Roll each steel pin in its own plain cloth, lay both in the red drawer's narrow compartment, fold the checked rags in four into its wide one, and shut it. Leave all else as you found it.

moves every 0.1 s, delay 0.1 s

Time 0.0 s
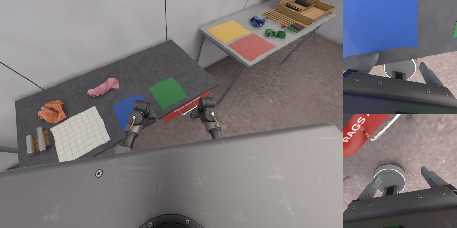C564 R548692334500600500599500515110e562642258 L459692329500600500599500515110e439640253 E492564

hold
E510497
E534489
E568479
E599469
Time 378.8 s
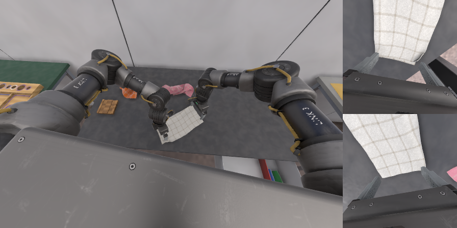C560 R542667352500600501456500590110e580563318 L484667317500600500544500410110e437571345 E512560

hold
hold
hold
hold
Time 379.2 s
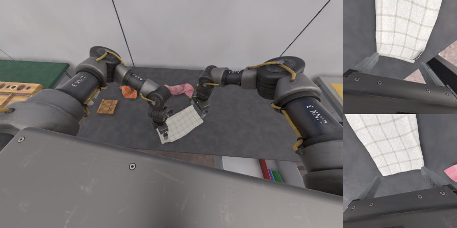C560 R543666352500600500456500590110e580563317 L484666317500600500544500410110e437571345 E512560

R498500495500507500495 L501500505500507500495
R496500491500515500490 L502500511500514500490
R494500488500519500500 L503500515500518500500
R494501488500519500495 L504500514500519500495e502491502
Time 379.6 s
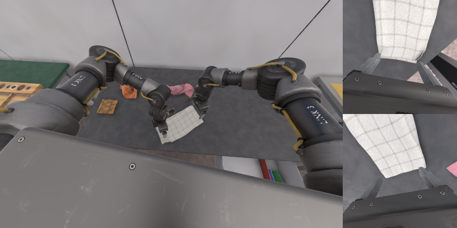C560 R541666349500600500471500596100e582564317 L485666320500600499530499405100e436570345 E512560

R493501488500519500500 L505500514500519500500
R493500488500519500495 L506500514500519500495
R493500487500519500500 L506500514500519500500
R493501487500519500495 L506501514501519500495
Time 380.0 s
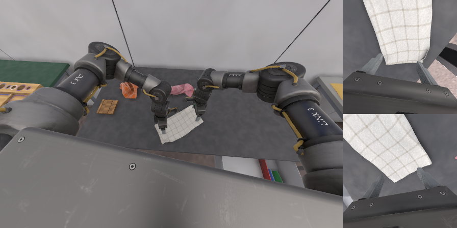C560 R539666345500600501496499600090e583567316 L487666326500600499505499400090e438567345 E512560

R492501487499519500500 L507501514501519500500
R492500488499518500495 L507501514500519500495
R491501488500518500500 L508500514500519500500
R491501487500519500496e499505499 L507501514500518500496
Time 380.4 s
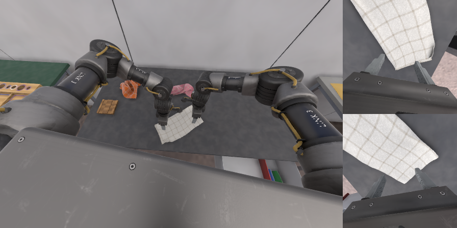C560 R535667340500600500521500598080e583570315 L490667331500600500479500402080e440566346 E512560

R490501487500519500500 L508501514500519500500
R490501487500519500496 L509502514500519499496
R489504487500519500500 L510503514500519499500
R489505487500519500496 L511504514500519500496
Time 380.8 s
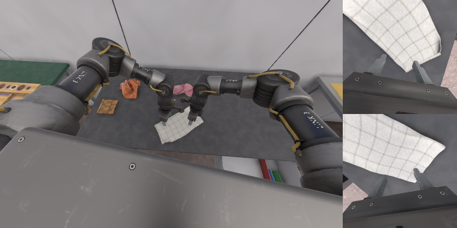C560 R532668335500600500545500589072e582573315 L493668337500600499455500411072e443565346 E512560

R487506487500519500500 L512505515500519500500e517497499
R487506487500519500495e492506500 L513506514501519500496e517497498
R487508486500519500500e491506500 L514507514501519500500e517499498
R487508487500519500496e491508499 L514508513500520500496e518501497
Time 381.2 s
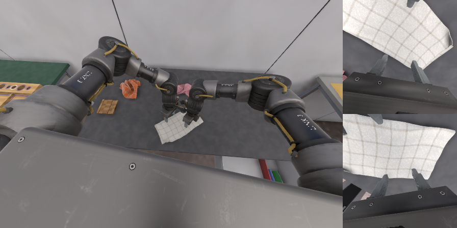C560 R527670330500600500567500574063e579576315 L498670342500600500434500425064e449564345 E512560

R486509486500519500500e489508499 L515509514500519500500e519502497
R486508488500518500500e488503501 L515509513500518500500e517504496
R490506491500512500500e491501501 L510506509500512500500e507511497
Re497499501 Le494517497
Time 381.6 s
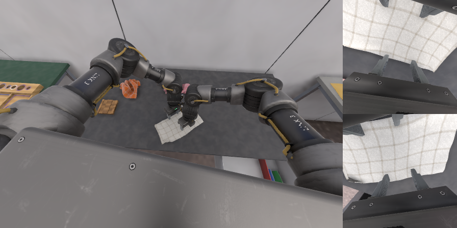C560 R522673325500600500582500557059e575578315 L503673347499600499418499443060e455566344 E512560

Le488521498
Le486526496
Le488525495
R499501498500503500496 L502502502501503500495e493521495
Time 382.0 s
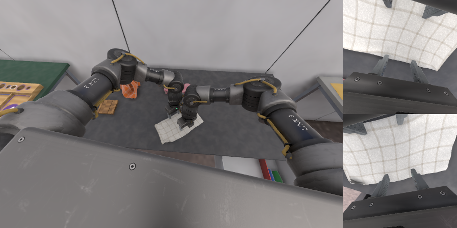C560 R522673325500600500582500557059e575578315 L503673347500600499418499443060e451575342 E512560

R493505493500510500500 L509506506501509500500e506512495
R490507491500513500500 L512507509500513500500
R492505493500509500500 L509504507
L504501503500504500500
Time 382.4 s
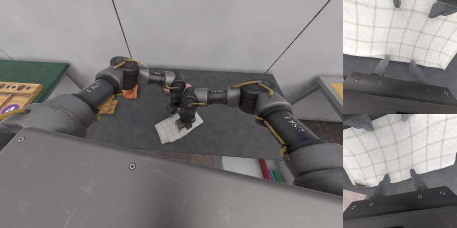C560 R519675323500600500589500546055e572581314 L506675350500600499411499454055e454578341 E512560

hold
L500500500
hold
hold
hold
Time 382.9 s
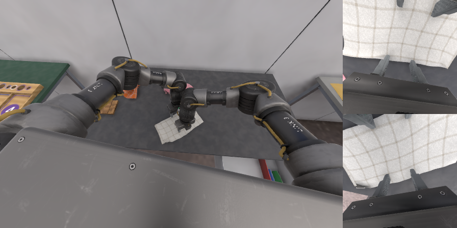C560 R519675323500600500589500546055e572581314 L507675350500600500411500455055e454578341 E512560

R500505500 L500506500
R500511500 L500511499
R500513500 L500513499
R500511500 L500511500
R500508500 L500509500
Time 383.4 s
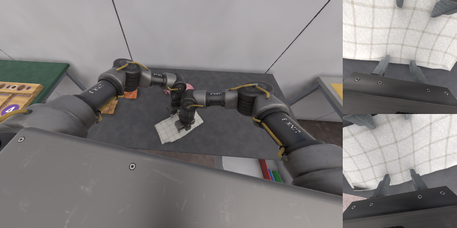C560 R519679323500600500589499545055e572584313 L507679350500600500411500455055e455581340 E512560

R500506499 L500506500
R500503500 L500503500
hold
hold
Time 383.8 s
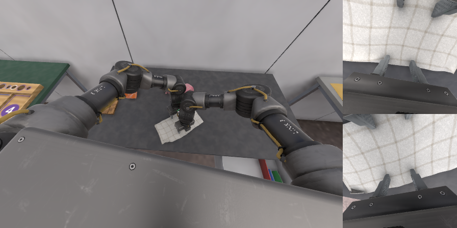C560 R519681323500600500589499546055e572585313 L507681350500600500411500455055e455582340 E512560

R500502500500501500493 L499502500500500500494
hold
hold
hold
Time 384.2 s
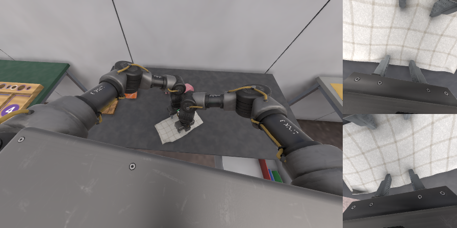C560 R518681323500600500589500545048e572585313 L507681350500600500411500455049e455582340 E512560

R501501500500500500495 L500502500500500500494
hold
hold
hold
R500502500499500500494 L500502500500500500495
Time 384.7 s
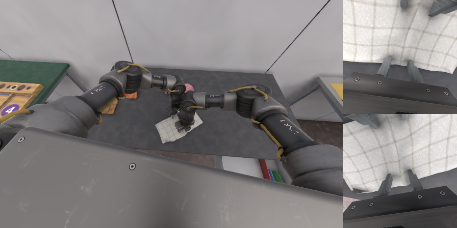C560 R519681323500600500589500545043e572585313 L507681350500600500411500455043e455582340 E512560

hold
hold
hold
R500502500500500500495 L499502500500500500494
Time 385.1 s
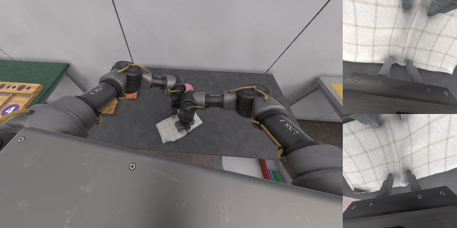C560 R519681323500600500589500545037e572585313 L507681350500600500411500455038e455582340 E512560

hold
hold
hold
R501502500500500500494 L500502500499500500494
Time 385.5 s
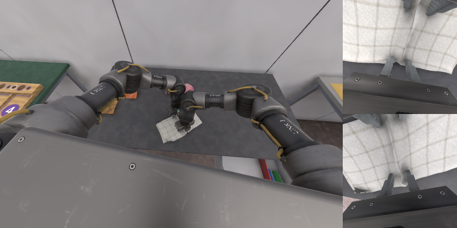C560 R518681323500600500589500545032e572585313 L507681350500600500411500455033e455582340 E512560

hold
hold
hold
R501502500500500500494 L500502500500500500494
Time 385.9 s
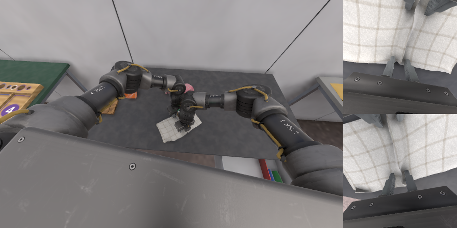C560 R519681323500600500589500545027e572585313 L507681350500600500411500455027e455582340 E512560

hold
L499502500
hold
R501502500500500499494 L499502500500500501494
hold
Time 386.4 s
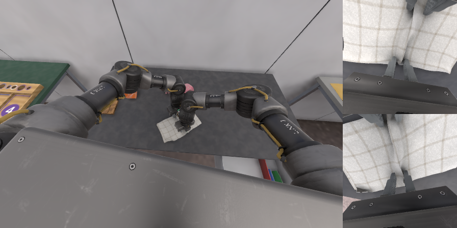C560 R518681323500600500589500545016e572585313 L507681350500600500411500455016e455582340 E512560

hold
L500502500500500500500
R501502501500500500495 L500502500500500500494
hold
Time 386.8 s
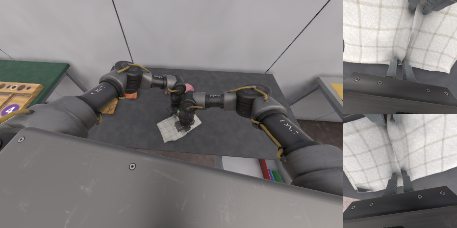C560 R519681323500600500589500545012e572585313 L507681350500600500411500455012e455582340 E512560

L499502500
hold
R500502500500500500495 L499502500500500500495
hold
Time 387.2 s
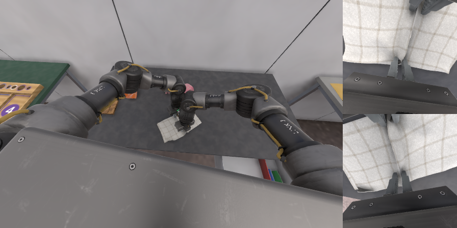C560 R518680323500600501589500545004e572585313 L507681350500600500411500455010e455582340 E512560

R501503500499500500503
hold
R501502500500500500495 L499502501500500500495
hold
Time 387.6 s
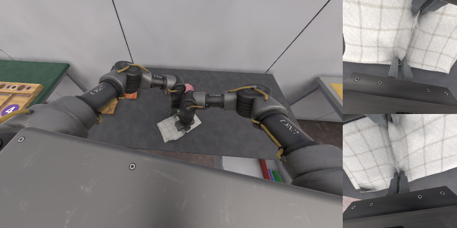C560 R518681323500600500589500545005e572585313 L507681350500600500411500455009e455582340 E512560

hold
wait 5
R501496500 L499496500
R501489500 L499489500
R501483500 L499482501
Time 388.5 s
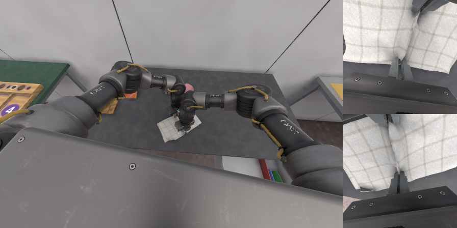C560 R518680323500600500589500545003e573584313 L507680350501600500411501455009e454581340 E512560

R501480499 L500479501
R500478499 L500477500
R500476499e499477508 L500475500
R500474499e497469510 L500474501
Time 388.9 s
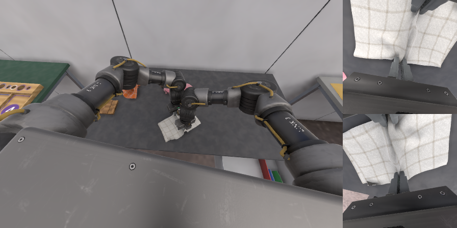C560 R518672323499600501589500545003e574578315 L507672350501600500411501455008e452576342 E512560

R500471500e499468509 L499471501
R500468500e499466508 L499468501e500471507
R501468499e500468507 L500468501e501469506
R501478499e498476504 L500478500e502476505
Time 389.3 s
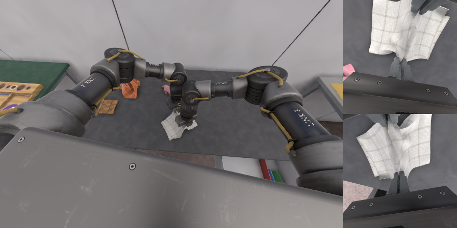C560 R518660323500600501589500545003e574565318 L507660350501600500411501454008e452566344 E512560

Re500492502 L500490500e501492501
Le500499500
hold
L499500501
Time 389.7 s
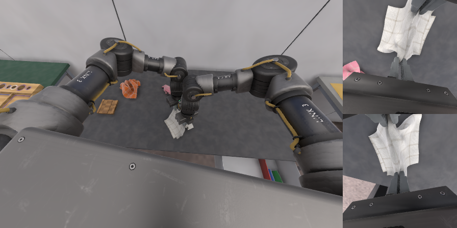C560 R519657323500600500589500545003e574562318 L507657350500600500411500455008e451564345 E512560

hold
hold
R501497500 L500497501500499501500
R504481503499496499500 L498481502500496501500e501478503
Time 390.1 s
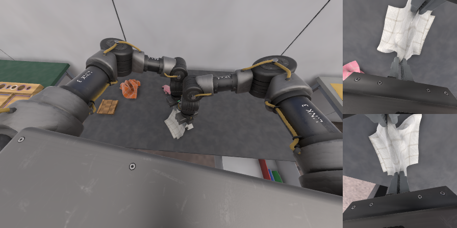C560 R519657323500600500589500545003e574562319 L507657350500600500411500454008e451564345 E512560

R507464507500491499500e506464503 L496464503500492500500e498460505
R510458510500489500500e507453503 L496457504501489500500e496452504
R512463511500488500500e509457500 L496462504500488500500e498455501
R513473513499487500500 L498472505500486500500
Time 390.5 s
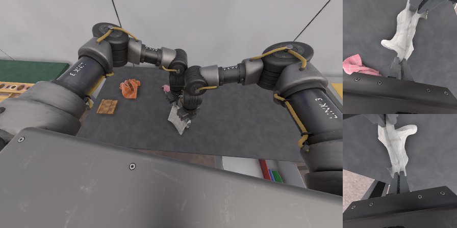C560 R521644326500600501584500555003e576547319 L506644351500600500416500445008e451548346 E512560

R514482516499485500500 L500481507500484501500
R516487519499483500500 L502487509500483501500
R517490521500483500500 L503489510500483501500e504489499
R517491521500483500500 L505490510500483500500e507486498
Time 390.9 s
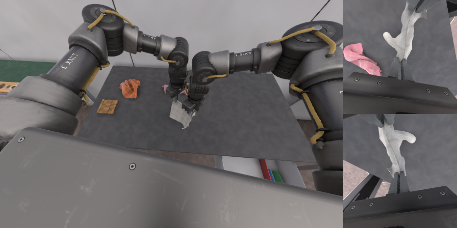C560 R527636332500600500571500571003e581541318 L506637353500600500429500429008e451543346 E512560

R518491522500484500500 L506491510500483500500e508490498
R519493524500483499500 L507493511500483500500e509496498
R520495527500483499500 L509494513500483500500
R521497530501483500500 L510496514500483501500
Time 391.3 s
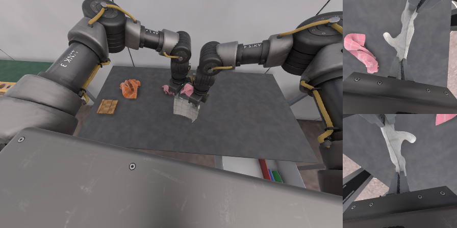C560 R533634341500600499553500585003e583537318 L509634357501600499447500415008e454540345 E512560

R521498529501484500500 L511497514500484501500
R515499519 L508499509501490500500
R508500508500496499500 L503499503501496500500
L499500500
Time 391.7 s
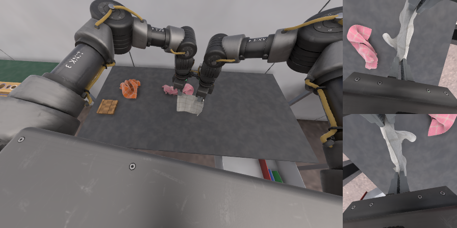C560 R540633350500600500538500592003e584536317 L512633361500600500462500407008e458541344 E512560

hold
R500500500
hold
hold
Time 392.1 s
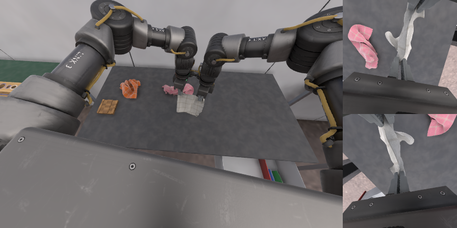C560 R540632350500600500538500593003e584536317 L513633361501600500463500407008e458541344 E512560

hold
B500500499
B500500494
B500500485
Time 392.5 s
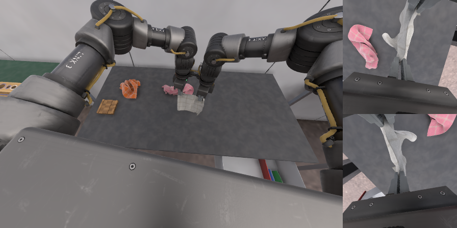C560 R540632350500600500538500593003e584536317 L513633361501600500463500407008e459541345 E512560

B500500476
L501500499 B500500468
R504501499 B500500460
L501500499 B500500453
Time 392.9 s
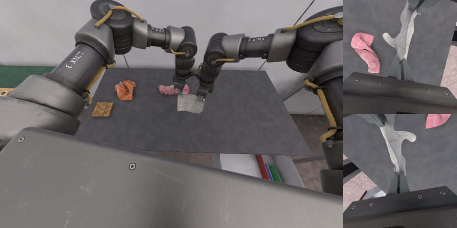C560 R540632350500600500538500593003e585536315 L513633361501600500463500407008e460541345 E512560

B500500447
B500500440
B500500434
B500500428
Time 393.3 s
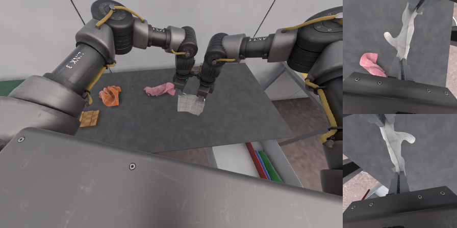C560 R540633350500600500538500593003e587536314 L513633361501600500463500407008e462541345 E512560

B500500424
R502500499 L500500499 B499500421
B499500418
B500500416
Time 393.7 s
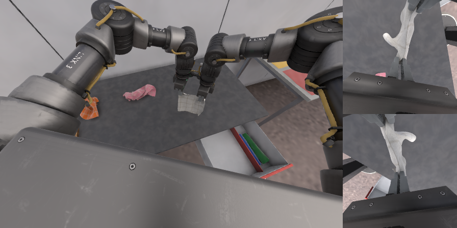C560 R540633350500600500538500593003e587536314 L513633361500600500463500407008e462541345 E512560

B500500415
B500500414
L499500500 B500500414
B500500416
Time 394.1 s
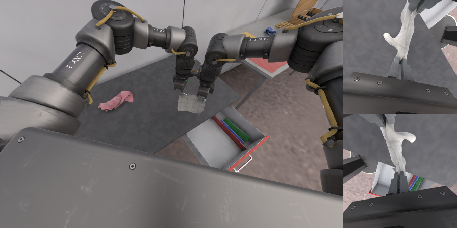C560 R540633350500600500538500593003e587536314 L513633361501600500463500407008e463541345 E512560

B499500419
B499500421
B500500426
R500500500 B500500430
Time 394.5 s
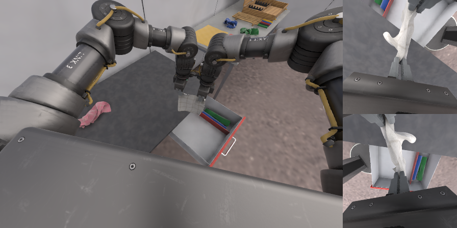C560 R540633350500600500538500593003e587536314 L513633361500600500463500407008e462541345 E512560

B500500435
B500500441
B500500448
B500500455
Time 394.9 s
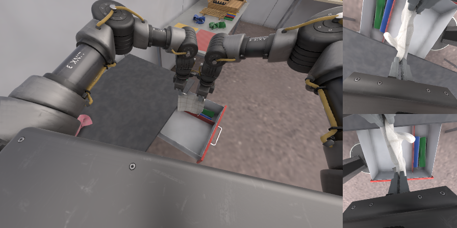C560 R540633350500600500538500593003e586536315 L513633361500600500463500407008e461541345 E512560

R499500500500500500500 L497499500 B500500463
L497500500 B500500470
R499500500 B500499478
B500499487
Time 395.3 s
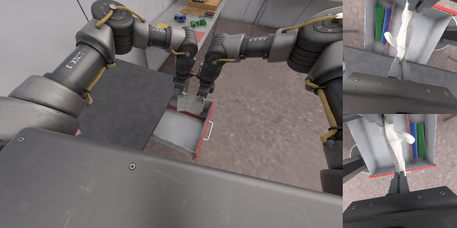C560 R540633350500600500538500593003e585536316 L513633361500600500463500407008e459541345 E512560

R499500500 L497500500
hold
hold
hold
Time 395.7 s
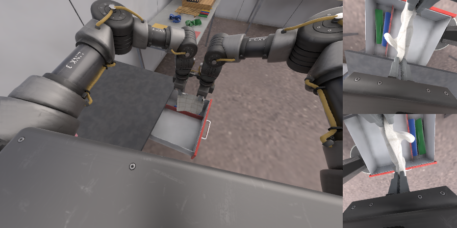C560 R540633350500600500538500593003e584536317 L513633361500600500463500407008e458541344 E512560

hold
R501500500500500500500 L501500500500500500500 B500500500
hold
hold
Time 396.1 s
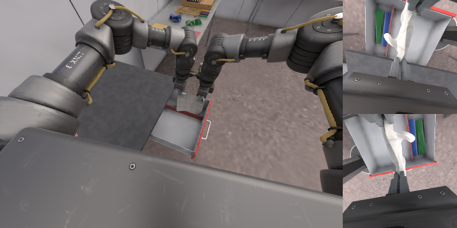C560 R540633350500600500537500593003e584536317 L513633362501600500463500407008e458541344 E512560

hold
hold
hold
hold
hold
